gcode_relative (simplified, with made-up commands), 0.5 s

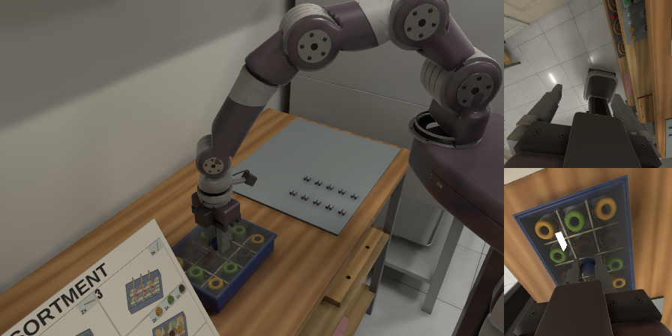R 476 -336 71, 1 0 -100, 44 -90 1, 27. L 426 231 267, 0 0 -100, 0 -100 0, 94. Base. Camera 682 311 727, -34 -76 -56, -91 40 0

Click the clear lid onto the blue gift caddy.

T1 G91 G1 X0.5 Y0.2 Z-2.9 A0.0 B0.0 C0.0 S17.4
